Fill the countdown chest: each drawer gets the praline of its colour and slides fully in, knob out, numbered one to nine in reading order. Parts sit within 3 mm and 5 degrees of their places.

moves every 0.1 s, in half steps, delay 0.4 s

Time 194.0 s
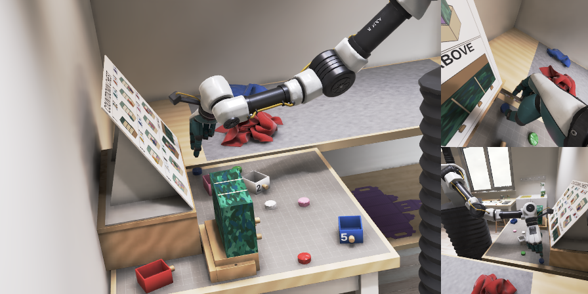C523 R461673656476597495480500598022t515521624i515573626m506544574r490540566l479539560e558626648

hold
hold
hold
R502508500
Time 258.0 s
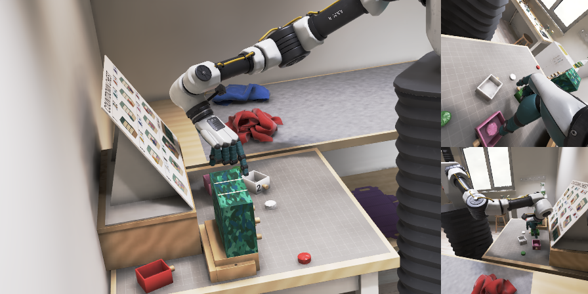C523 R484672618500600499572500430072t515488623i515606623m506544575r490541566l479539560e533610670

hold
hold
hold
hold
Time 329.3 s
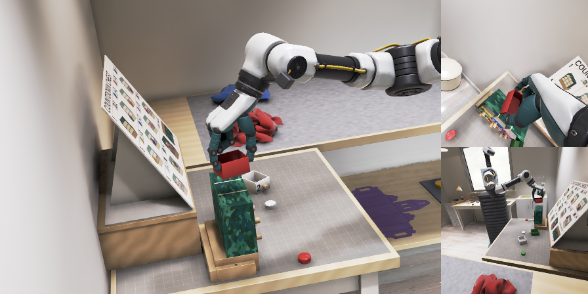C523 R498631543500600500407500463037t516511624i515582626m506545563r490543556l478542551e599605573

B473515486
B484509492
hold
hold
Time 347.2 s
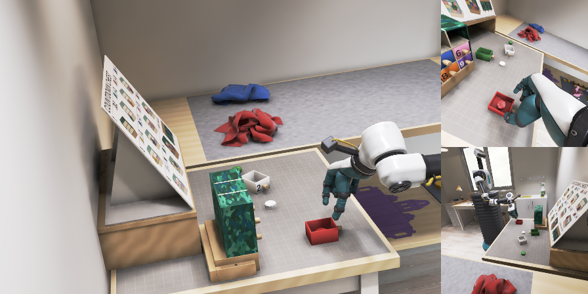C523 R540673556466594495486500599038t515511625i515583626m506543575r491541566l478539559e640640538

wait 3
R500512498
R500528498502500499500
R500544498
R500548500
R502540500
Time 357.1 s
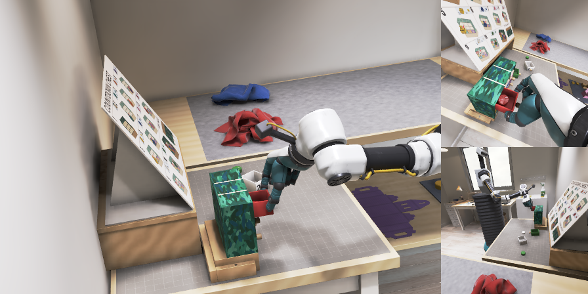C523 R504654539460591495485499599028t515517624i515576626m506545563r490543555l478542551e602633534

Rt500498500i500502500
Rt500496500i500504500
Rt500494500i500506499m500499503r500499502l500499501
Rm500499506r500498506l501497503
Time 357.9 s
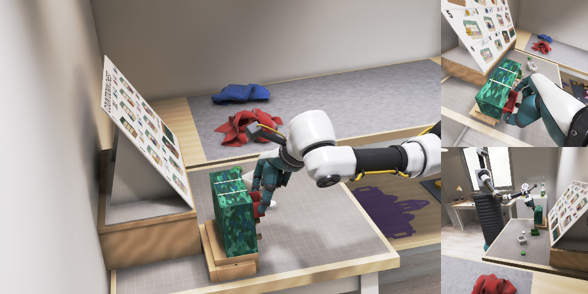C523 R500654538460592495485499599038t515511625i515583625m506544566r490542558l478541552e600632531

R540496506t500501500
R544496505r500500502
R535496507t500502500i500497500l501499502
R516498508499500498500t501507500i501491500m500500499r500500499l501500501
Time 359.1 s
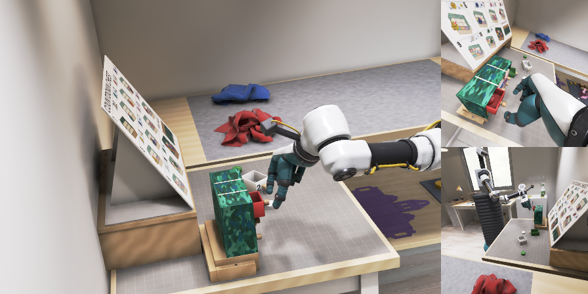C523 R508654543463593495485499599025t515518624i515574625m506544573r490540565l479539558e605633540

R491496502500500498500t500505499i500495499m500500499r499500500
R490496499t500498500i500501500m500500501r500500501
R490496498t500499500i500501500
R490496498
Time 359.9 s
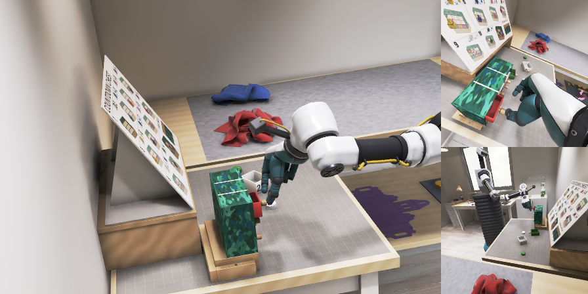C523 R505655546466594495485500599021t515521624i515572625m506543574r490540566l478539560e602631540

R491496496
R493496496
R497496495
hold
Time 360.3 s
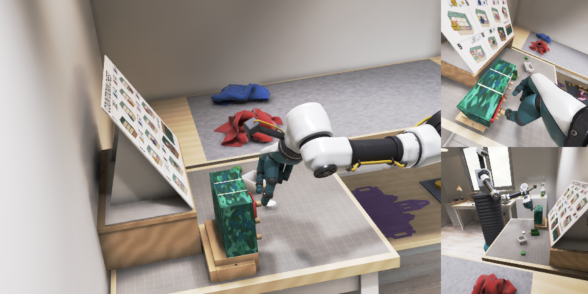C523 R502655545466594495485500599022t515521624i515572625m506543574r490540566l479539560e600630537

R502496499
hold
hold
R510494501
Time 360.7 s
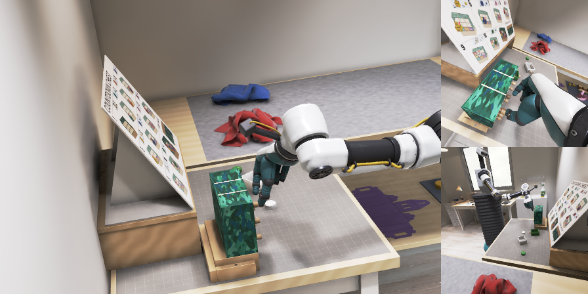C523 R501655545466594495485500599021t515522624i515572625m506543574r490540566l479539560e599630536

R520490503
R529492516500496498500
R532496529501490496500
R525504548502482492500
R513514561503472488500
R505520571503466486500
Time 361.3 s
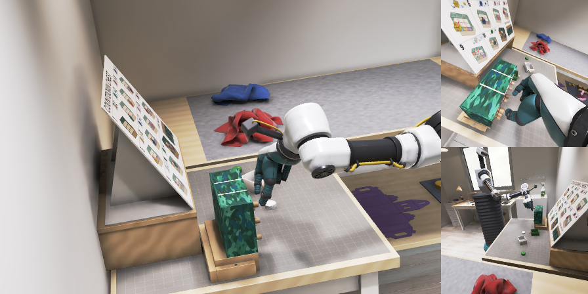C523 R503654545466594495485500599021t515522624i515572625m506543574r490540566l479539560e601630540

R502522573503464486500
R502522575505464487500
R500524574507464487500
R500524574509464488500
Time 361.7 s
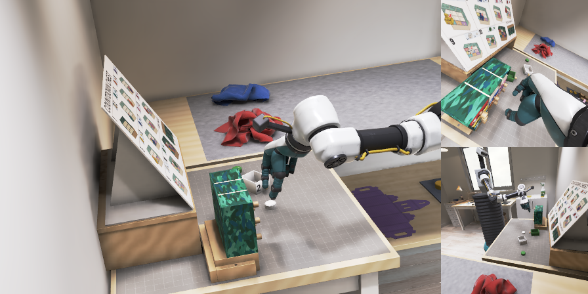C523 R507658558475596491467500594021t515522624i515572625m506543574r490540566l479539560e606626556

R500524572509464488500
R502524573509464488500
R502524573511464490500
R501524570510466492500
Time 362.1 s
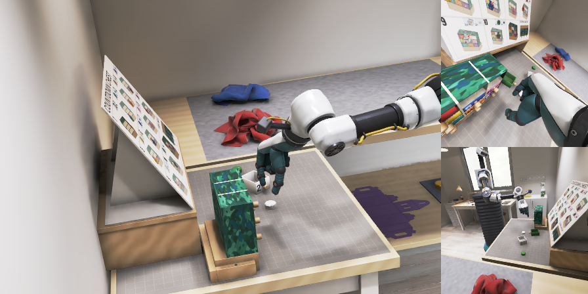C523 R507663571485598490447500585021t515522624i515572625m506543574r490540566l479539560e609617570

R503522563510470492500
R503514546510476494500
R502508532507484498500
R502502515504492499500
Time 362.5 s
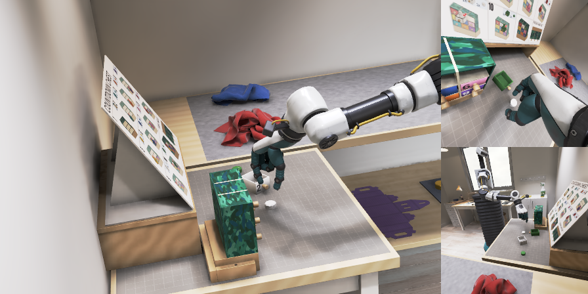C523 R508669587495600495427500568021t515522624i515572625m506543574r490540566l479539560e610611575

hold
hold
hold
hold
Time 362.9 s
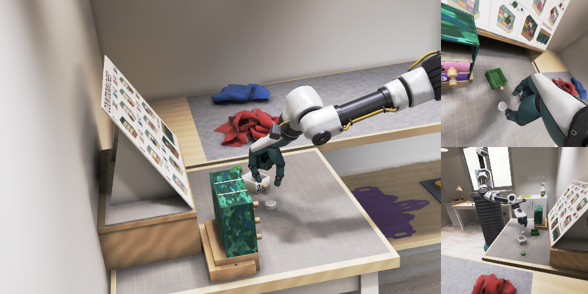C523 R508672596500600499417500556021t515522624i515572625m506543574r490540566l479539560e609610575

R503496497
hold
hold
R503496497
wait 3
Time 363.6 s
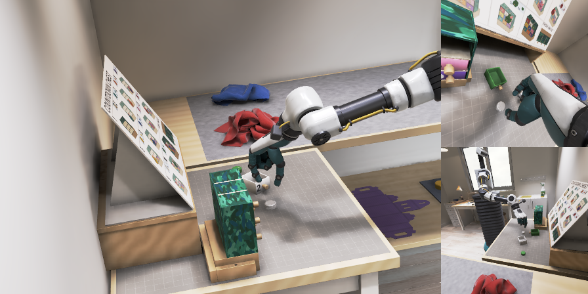C523 R508673596500600500417500556021t515522624i515572625m506543574r490540566l479539560e609611575

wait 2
R503508497
R503524497
R503544497
R500554498500498500500
R501552496
R503538497500500500500
R503522497
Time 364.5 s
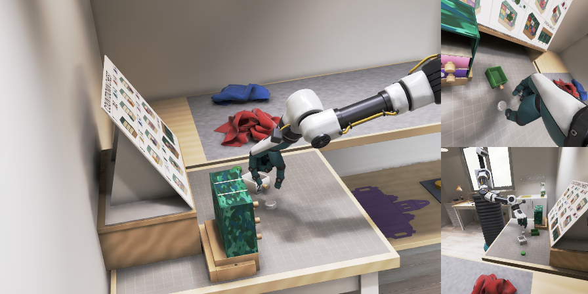C523 R508676596500600500417500556021t515522624i515572625m506543574r490540566l479539560e608614571

R503512497
hold
R504498499
hold
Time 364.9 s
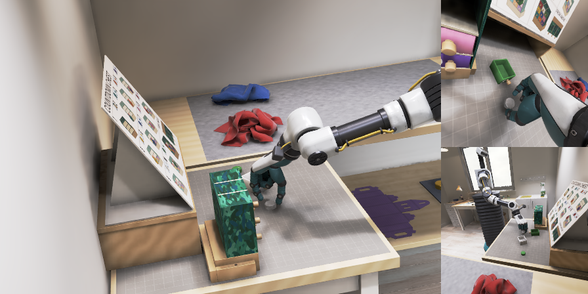C523 R508687596500600500417501555021t515522624i515572625m506543574r490540566l479539560e606619564

Rt500505500i500496500
hold
Ri500496500
Rt500504500i500496500
Ri500496500
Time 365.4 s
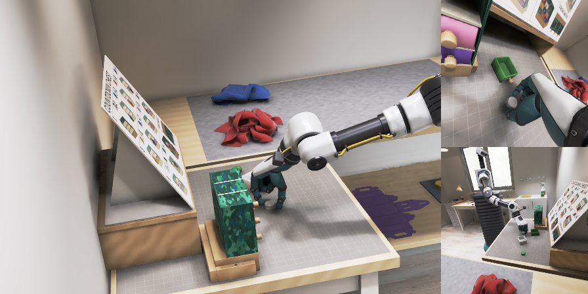C523 R508688596500600500417500555020t515522624i515572625m506543574r490540566l479539560e605620563

Rt500503500i500495500
Rt500502499i500497499m500500499r500500499l500500499
Rt500503499i500497499m500500497r500500497l500500498
Rt500506499i500495499l501500497
Rm500500497r500500497
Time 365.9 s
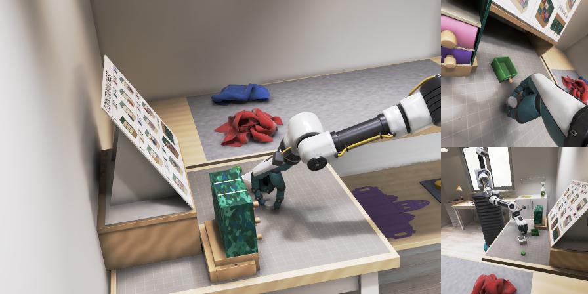C523 R508688596500600500417500555013t515527624i515567626m506543574r490540566l478539559e605620563

Rm500500497r499501498l501501498
hold
hold
R502486499
R502474499
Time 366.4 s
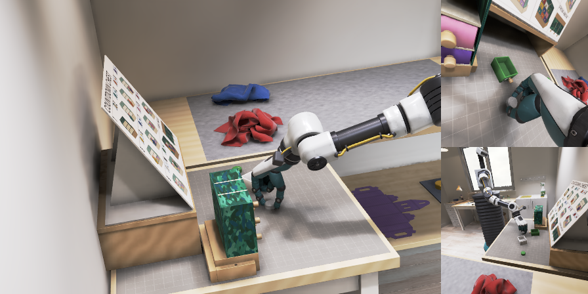C523 R508688596500600500417500555012t515528624i515566626m506544570r490540562l479539556e605620563

R502452499
R499434496500498500500m500500499r500500499l500500499
R490428491500492500500
R479436484500486500500
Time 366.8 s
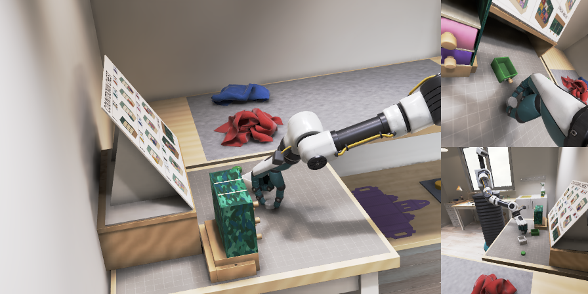C523 R508686596500600500417500555012t515528624i515567626m506544569r490541562l479540556e606619565

R477456484500486500500
R479474484500488500500
R488490491500492500500
hold
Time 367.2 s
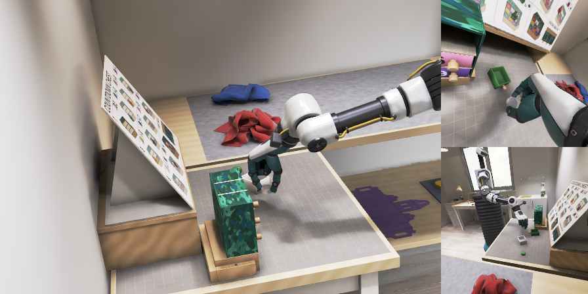C523 R505674595500600500414500551012t515528624i515567626m506544568r490541561l479540555e607613571

hold
hold
hold
hold
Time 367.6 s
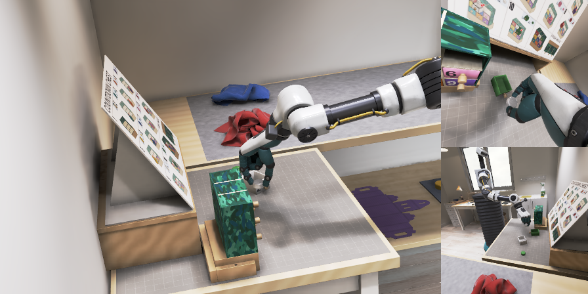C523 R502671593500600500411500546012t515528624i515567626m506544568r490541561l479540555e604613569

R504494499
hold
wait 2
B499499501
B496497502
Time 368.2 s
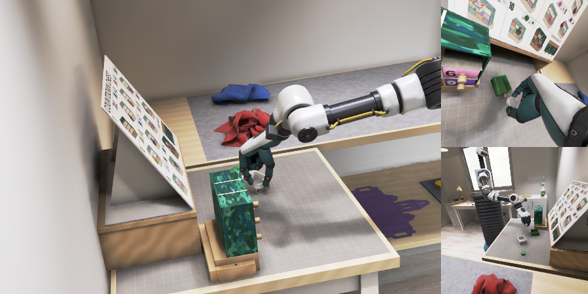C523 R502671593500600500411500546012t515528624i515567626m506544568r490541561l479540555e604612569

B492493504
B487489506
B483486509
B479483511
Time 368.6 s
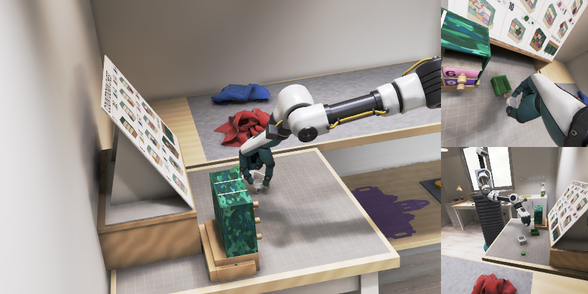C523 R502671593500600500411500546012t515528624i515567626m506544568r490541561l479540555e604612570

B476479513
B473476514
B470475515
B468473517
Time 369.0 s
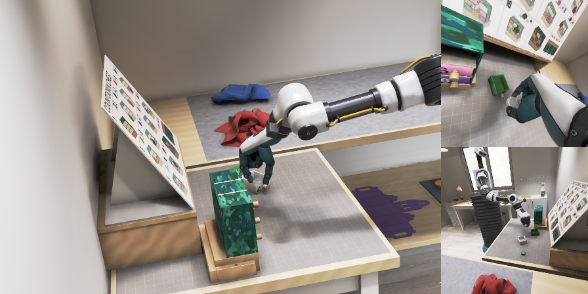C523 R502671597500600500410500544012t515528624i515567626m506544568r490541561l479540555e605612576

B467472518
B467471518
Rt499504499 B466471517
B466471517
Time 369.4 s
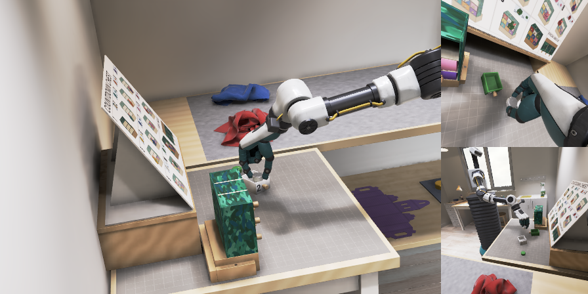C523 R502671605500600500408500539012t515528624i515567626m506544568r490541561l479540555e606612588

B468473517
B470474516
B472476515
B474478514
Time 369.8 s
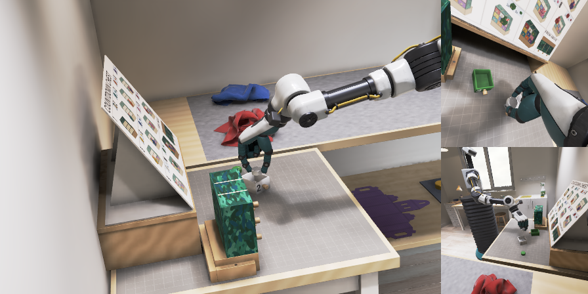C523 R502671613500600500406500535012t514528624i515566626m506544568r490541561l479540555e606612602

B477481512
B481484510
B485488507
B489491505
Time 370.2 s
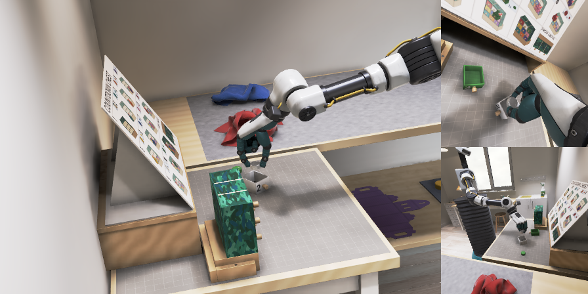C523 R501671621500600500405500530012t514528624i515566626m506544568r490541561l479540555e606612613

B494495503
Rt501505499
hold
hold
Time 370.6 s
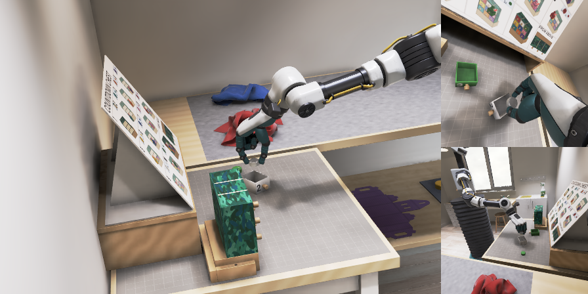C523 R501671624500600500404500528012t514528624i515566626m506544568r490541561l479540555e606612620

hold
hold
hold
hold
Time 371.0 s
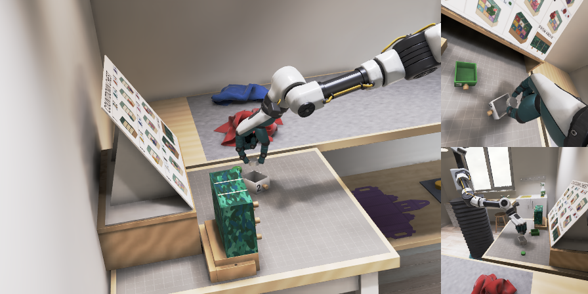C523 R501671624500600500404500528012t514528624i515566626m506544568r490541561l479540555e606612620

hold
R502508499
R502522500
R500536502
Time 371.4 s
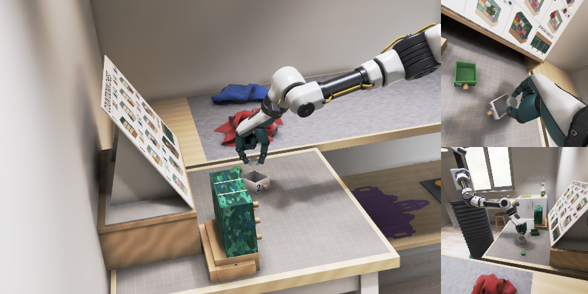C523 R501671624500600500404500528012t514528624i515566626m506544568r490541561l479540555e605612620

R500540502
R502534499
R505522497
R504510499502498500500
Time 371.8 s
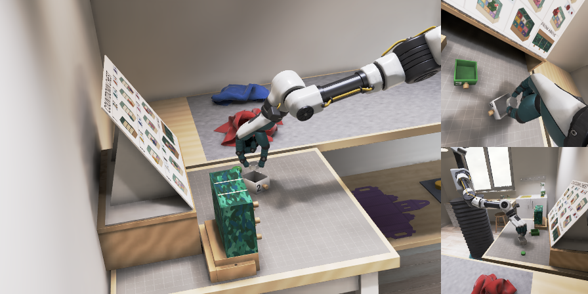C523 R500676625500600500404500528012t514528624i515566626m506544568r490541561l479540555e605615616

R504506499t501504499i500496499
R502500499t500501500i500499500
Rt500499500i500501500
Rt500497500i500503500
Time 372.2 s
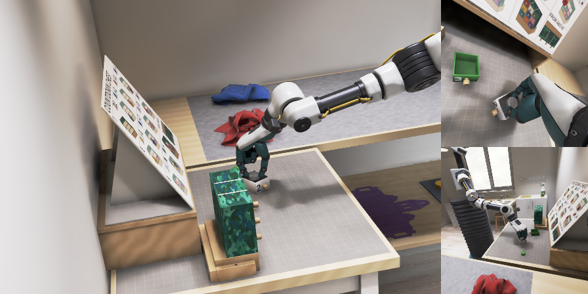C523 R500682625500600500404500528012t514528624i515566626m506544568r490541561l479540555e603617611

Rt500497500i500503500
hold
Rm500500502r500500502l500500501
hold
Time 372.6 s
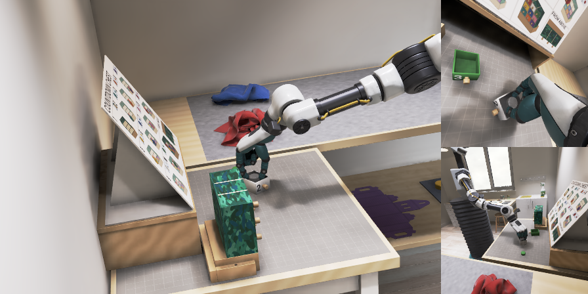C523 R500682625500600500404500527015t514526624i515568626m506544568r490541561l479540555e603617610

Rr500500501
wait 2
Rt501504499i501495499m500500504r500499503l501499503
Rt501505499i501493499m500500502r500500501l501499502
Rm500500499r500500499l501500500
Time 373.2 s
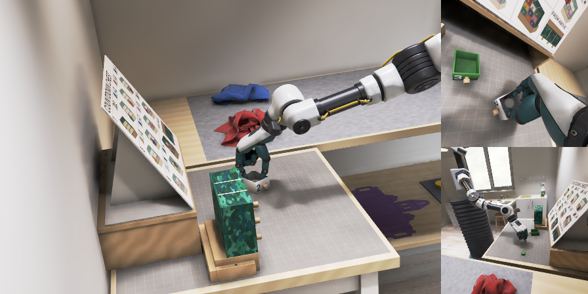C523 R500682624500600500404500527018t514524624i515570626m507544570r490541562l478540556e603617610

Rl500501498
Rt500498501i499503501m500500502r500500502l500500502
Rm500499503r500500502
Ri499503500r500500502
R504494499m500501502r500500502
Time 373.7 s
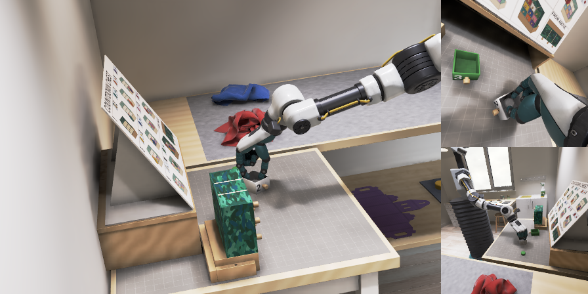C523 R500682625500600500404500527010t515529624i516563625m507543570r490540562l479540556e603617610

R504486499
R505478497500498500500r500500501
R507472498504494499500
R507470498507488498500
